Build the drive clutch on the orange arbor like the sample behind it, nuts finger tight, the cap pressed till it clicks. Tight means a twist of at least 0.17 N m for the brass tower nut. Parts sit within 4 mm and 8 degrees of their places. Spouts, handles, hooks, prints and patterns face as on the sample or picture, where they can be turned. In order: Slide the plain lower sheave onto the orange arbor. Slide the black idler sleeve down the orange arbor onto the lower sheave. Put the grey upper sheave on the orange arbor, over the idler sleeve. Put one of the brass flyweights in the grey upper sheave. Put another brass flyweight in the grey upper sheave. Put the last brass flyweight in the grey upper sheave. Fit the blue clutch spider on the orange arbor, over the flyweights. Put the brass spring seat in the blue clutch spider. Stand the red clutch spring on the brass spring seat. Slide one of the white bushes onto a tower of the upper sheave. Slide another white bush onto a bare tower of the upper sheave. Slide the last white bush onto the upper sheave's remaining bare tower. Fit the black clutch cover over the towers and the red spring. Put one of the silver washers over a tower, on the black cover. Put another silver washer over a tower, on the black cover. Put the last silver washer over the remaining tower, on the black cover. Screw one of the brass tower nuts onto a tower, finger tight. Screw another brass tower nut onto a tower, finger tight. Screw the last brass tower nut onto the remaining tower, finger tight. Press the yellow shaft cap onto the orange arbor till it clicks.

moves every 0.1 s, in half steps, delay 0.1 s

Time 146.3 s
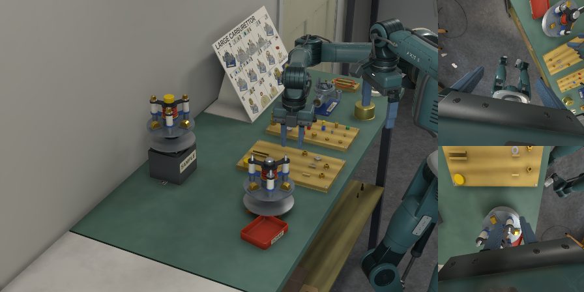C531 R549756672500600501597501476036e567712748 L593702620501600500470500595110e636659559

R545570575500506500500
R544572577500508500500
R544570577498508499500
R544568574498508499500
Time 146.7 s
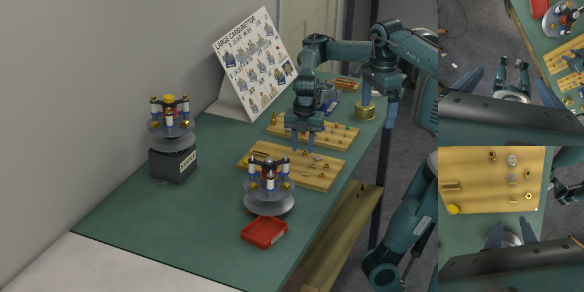C531 R558771689499600501596501471036e577717765 L593702620501600500470500595110e636659559

R541566570500506500500
R534552556500504500500
R524536538500504500500
R511518521
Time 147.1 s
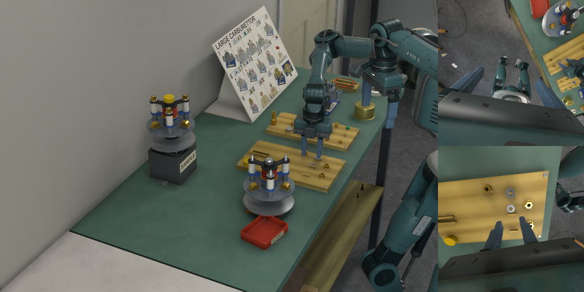C531 R566783702499600500595501467036e587718775 L593702621501600500470500595110e636659559

R503506507
hold
hold
R500520500
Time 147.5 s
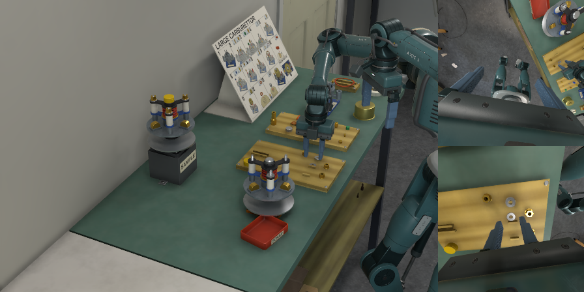C531 R567785704499600500594501467036e588718776 L593702620501600500470500595110e636659559

R500538500
R500540500
R500530500
R500516500
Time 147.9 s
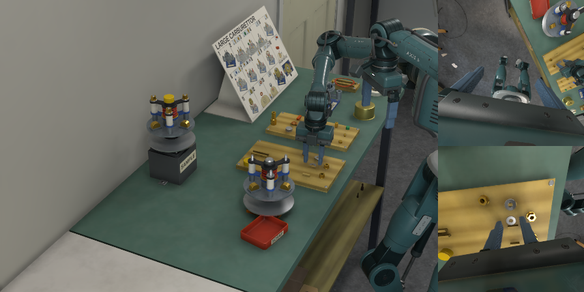C531 R567792704499600500594500467036e588721775 L593702620501600500470500595110e636659559

hold
hold
R500500500500500500478
hold
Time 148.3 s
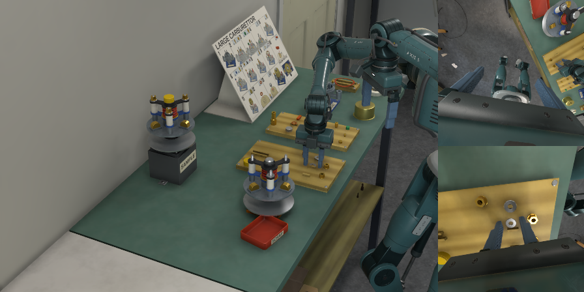C531 R567793704499600500594501467031e588721775 L593702620501600500470500595110e636659559

hold
hold
hold
hold
R498490499
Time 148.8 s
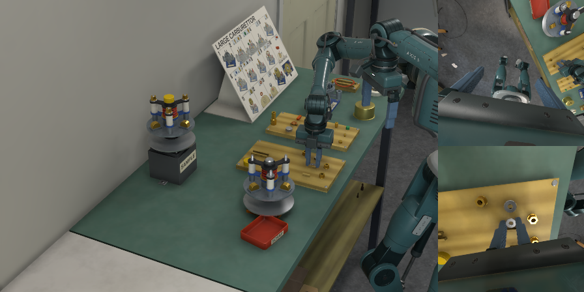C531 R567793704499600500594501467020e588721775 L593702620501600500470500595110e636659559

R498470496
R489448484
R476430462
R466422444500498500500e451482453
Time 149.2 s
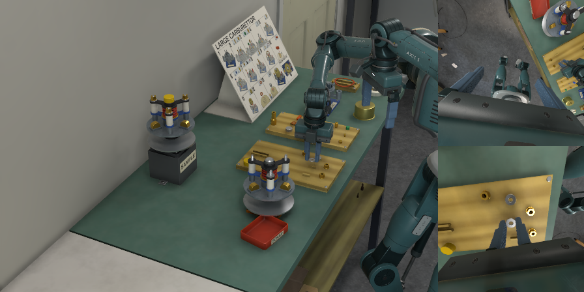C531 R565783700499600500594501467020e585719773 L593702621501600500470500595110e636659559

R459424433e443484439
R455430428500498500500e443484432
R454432427500498500500e448488428
R454432427500498500500e451480423
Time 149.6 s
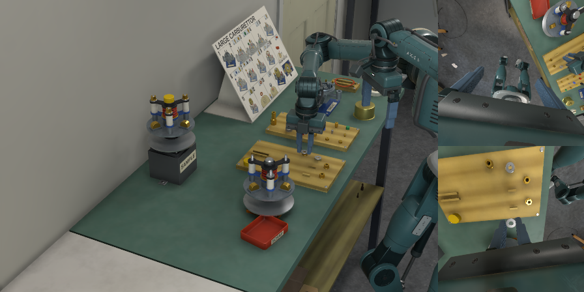C531 R556767685499600500595501468020e573716759 L593702620501600500470500595110e636659559

R456432426500498500500
R455436425500498500500
R453440424
R458454432499498502500
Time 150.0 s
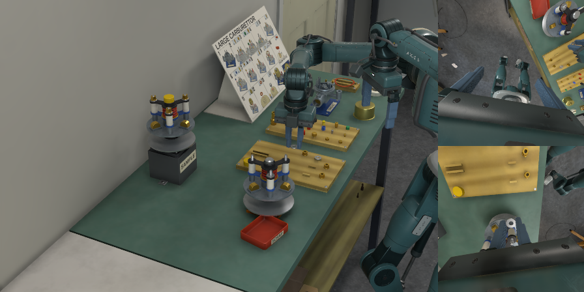C531 R546753669500600500595500469020e564710741 L593702620501600500470500595110e636659559

R468472445
R479486466
R490496486500500500500
hold
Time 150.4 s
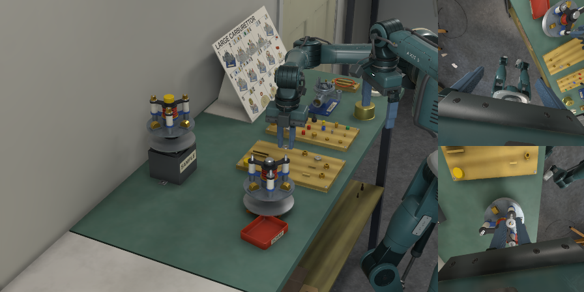C531 R541749661499600500595501470020e562708732 L593702620501600500470500595110e636659559

hold
hold
hold
R503514499
R503528499
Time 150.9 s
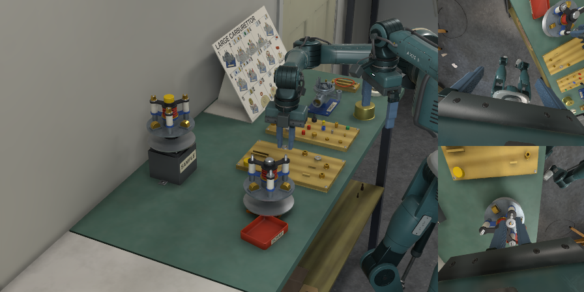C531 R541750661499600500595501470020e562708732 L593702620501600500470500595110e636659559

R501532498
R501526498
R501522498
R500520500
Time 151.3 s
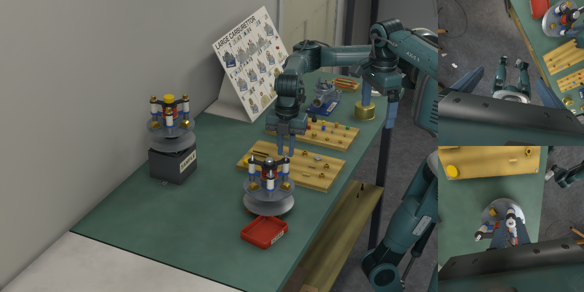C531 R541755660499600500595501470020e562711733 L593702620501600500470500595110e636659559

R499522502
R499528502
hold
hold
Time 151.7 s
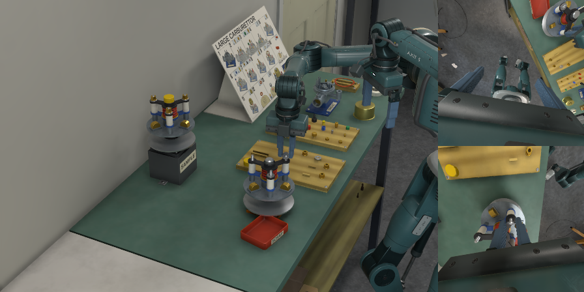C531 R541756660499600500595501470020e562711733 L594702621500600500470500595110e636659559

hold
R500516500
R500508500
R500498500
R500490500
hold
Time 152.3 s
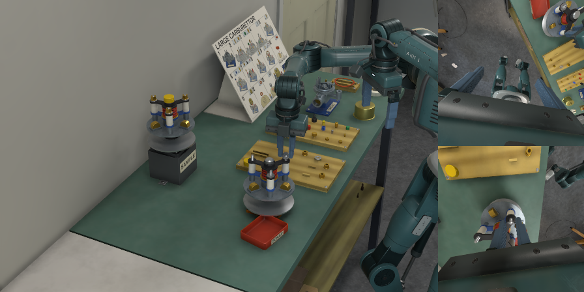C531 R541756660500600500595501470020e562711733 L593702620501600500470500595110e636659559

R500494500
hold
hold
R500502500
R498506499
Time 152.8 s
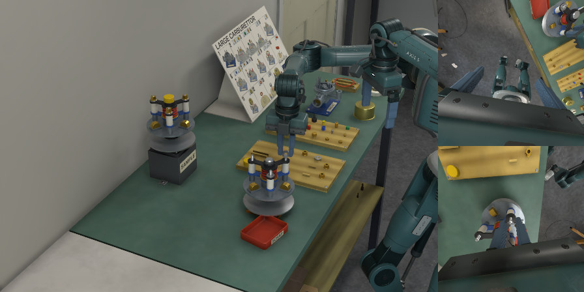C531 R541755660499600500595501470020e562710733 L593702620501600500470500595110e636659559

R498512499
R500516500
R500518500
R499522502
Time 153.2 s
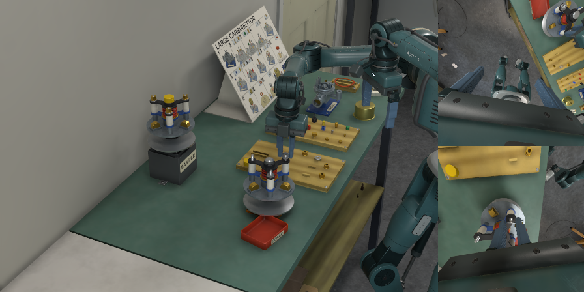C531 R541756660499600500595501470020e562711733 L594702621500600500470500595110e636659559

R499524502
hold
hold
R499514502
R499506502
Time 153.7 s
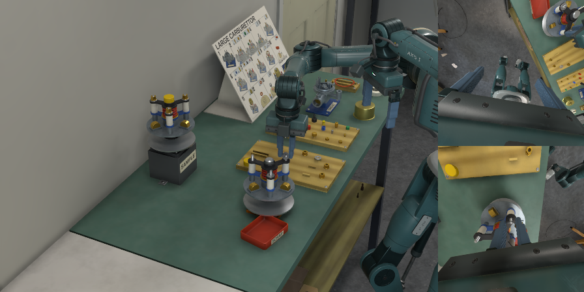C531 R541756660499600500595501470020e562711733 L594702621500600500470500595110e636659559

R499498502
R500490500
R500488500
hold
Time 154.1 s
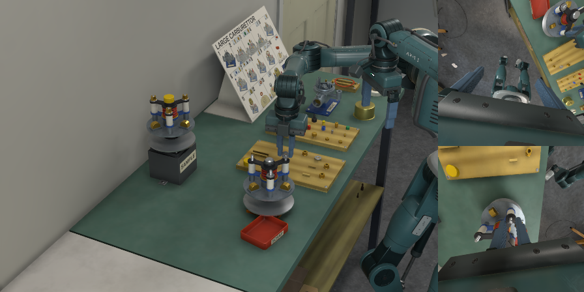C531 R541755660499600500595501470020e562711732 L593702620501600500470500595110e636659559

hold
hold
R500504500
R500508500
R500514500
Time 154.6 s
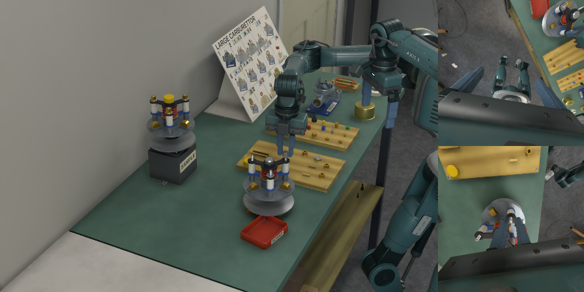C531 R541755660500600500595501470020e562711732 L593702620501600500470500595110e636659559

R500516500
R500516500
R500522500
hold
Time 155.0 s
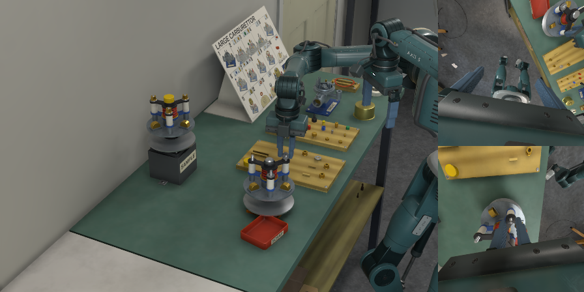C531 R541756660499600500595501470020e562711733 L594702621500600500470500595110e636659559

hold
R499514502
R499506502
R500498500
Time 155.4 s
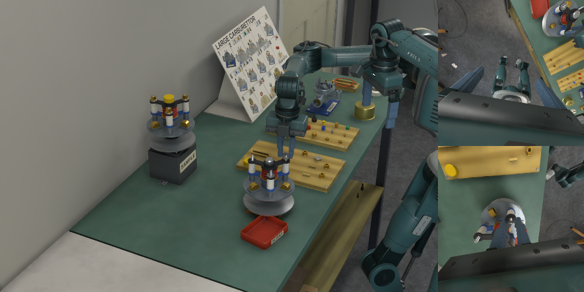C531 R541756660499600500595501470020e562711733 L593702620501600500470500595110e636659559

R500490500
R500490500
R500494500
hold
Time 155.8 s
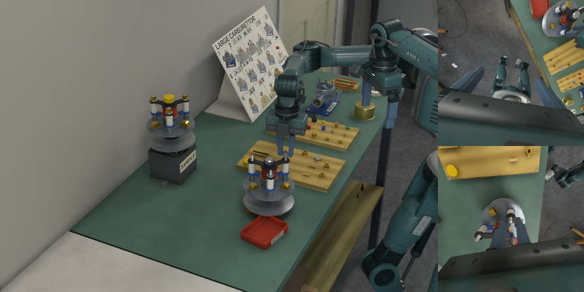C531 R541755660499600500595501470020e562711732 L593702620501600500470500595110e636659559

hold
R500498500512500496500
R500498500521500492500e494480461
R501506498517500496500e495474471
R500516500
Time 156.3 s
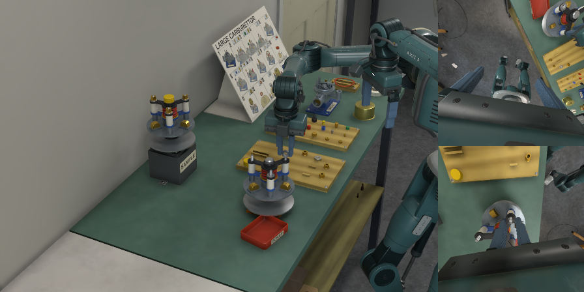C531 R541755660503599510595500470020e561707727 L593702620501600500470500595110e636659559

R501522503500500500500
R499520502
R500520500
hold
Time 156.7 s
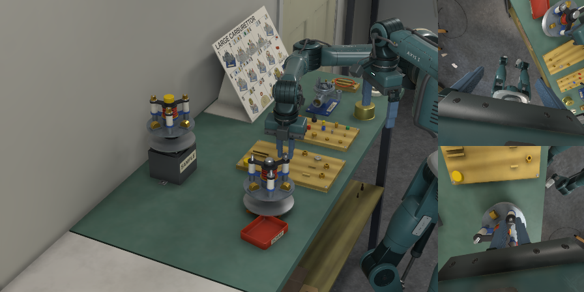C531 R541756660502599510595501470020e561707727 L594702621500600500470500595110e636659559

hold
hold
R499508502
R500496500498500499500
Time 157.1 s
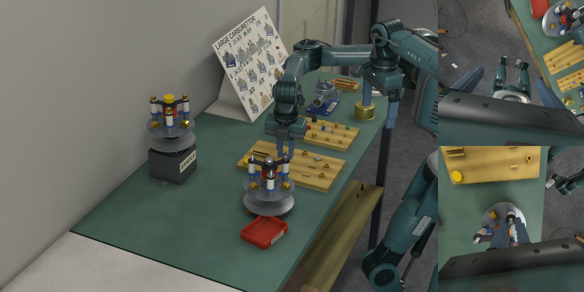C531 R541756660502599510595501470020e561707727 L594702621500600500470500595110e636659559

R500488500490500505500
R500482500479500515500
R500486500471500520500
R500492500470500519500
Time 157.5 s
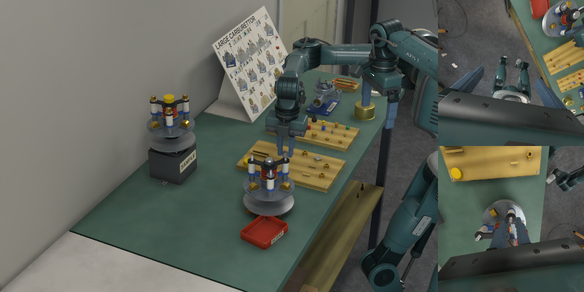C531 R541754660495600500595505470020e563708735 L593702620501600500470500595110e636659559

R499494502469500521500
R499494502469500521500
R502494501467500519500
R500496500467500519500
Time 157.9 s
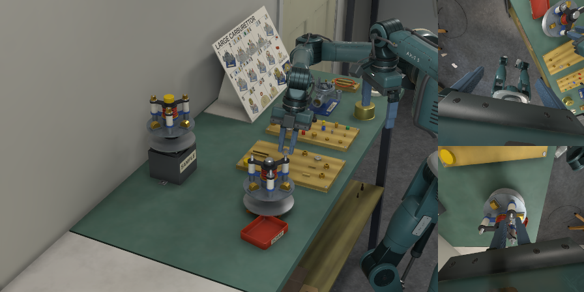C531 R541752660480595477594512468020e567711749 L593702620501600500470500595110e636659559

R500498500469500521500
R500500500469500521500
R500500500469500521500
R498500499469500521500
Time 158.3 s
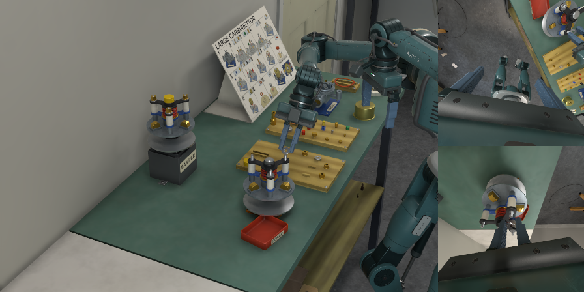C531 R541752660467583455592518465020e574715761 L593702620501600500470500595110e636659559

R498500499469500521500e537516546
R500500500469500521500
R500500500469500521500
R497500501469500521500
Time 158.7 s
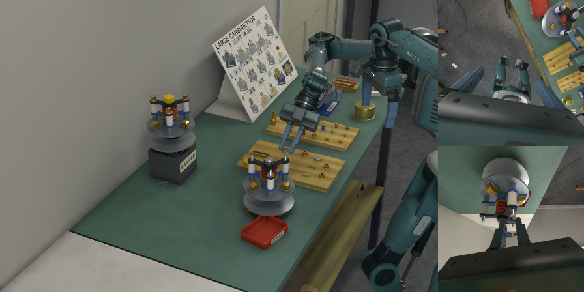C531 R541752660456564438589523460020e582719770 L593702620500600500470500595110e636659559

R497500501470500519500
R500500500472500518500
R502500501484500511500
hold
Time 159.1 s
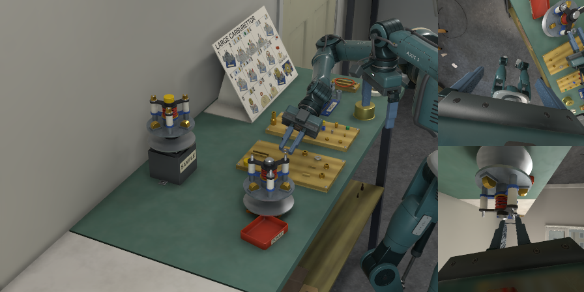C531 R541752660449544426586525455020e588724775 L593702620501600500470500595110e636659559

hold
hold
R500508500
R502516501
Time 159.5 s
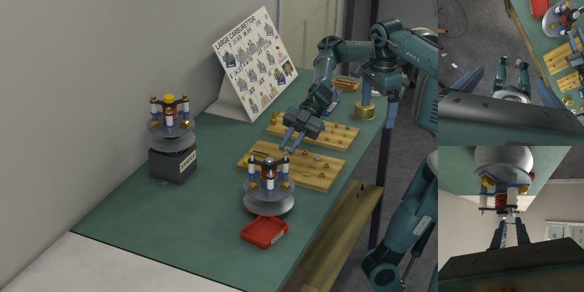C531 R541752660448543426586525455020e588724775 L593702620501600500470500595110e636659559

R500516500
R500512500
R500510500
R500510500
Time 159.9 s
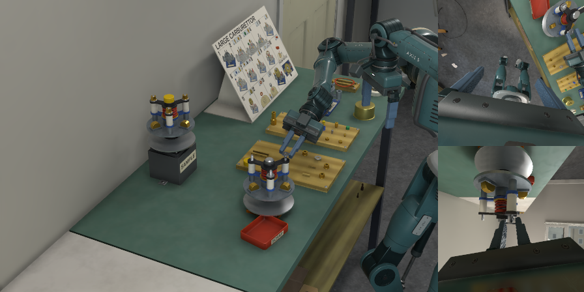C531 R541755661448543426586526455020e589726774 L593702620501600500470500595110e636659559

hold
hold
hold
R500500500500500500515
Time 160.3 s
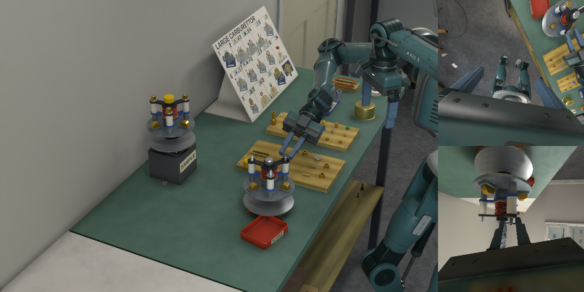C531 R541756661448543426586525455020e589726774 L593702620501600500470500595110e636659559

hold
hold
hold
hold
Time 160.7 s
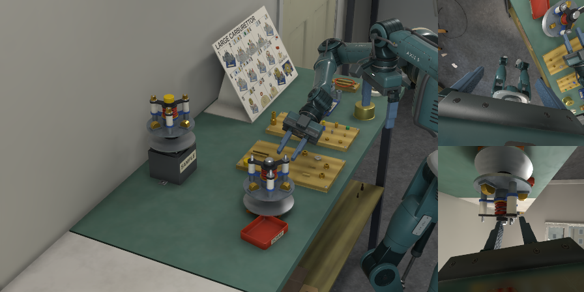C531 R541756661448543426586525455035e589726774 L593702620501600500470500595110e636659559

hold
R500482500
R502464504503502499500
R510466522511514493500e496472507
R519484545520526482500e498470508
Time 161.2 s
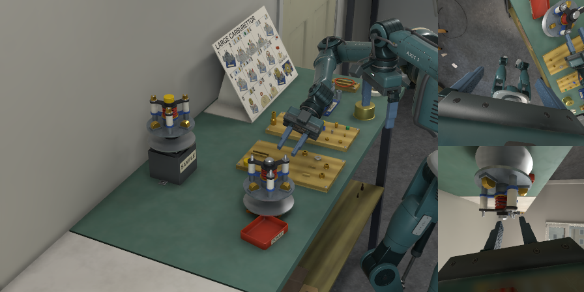C531 R542751662446546430584525452035e588723775 L593702620501600500470500595110e636659559

R533518565528536473500e500482504
R541550579533544466500e499494502
R542564585531548461500e495496497
R545566584529548457500
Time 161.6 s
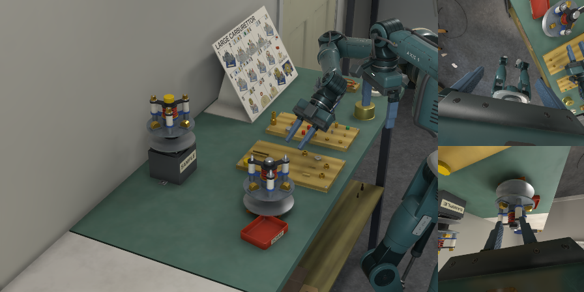C531 R550758678444572459572519433035e588720776 L593702620501600500470500595110e636659559

R549566584526548455500
R552566584522548453500
R553564582519548450500
R555562579514548450500
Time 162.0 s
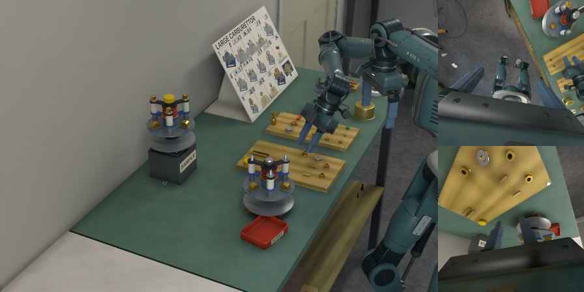C531 R560772696464593490550510414035e590720777 L593702620501600500470500595110e636659559

R554558573507546450500
R550554568503542453500
R537540551500534465500
R525526532500522477500
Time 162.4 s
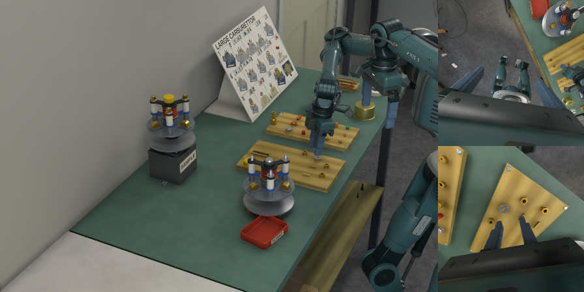C531 R571783710494600499523501403035e596718782 L593702621501600500470500595110e636659559

R512512515500510488500
hold
R500500500
hold
R500502500500500500500
R500514500
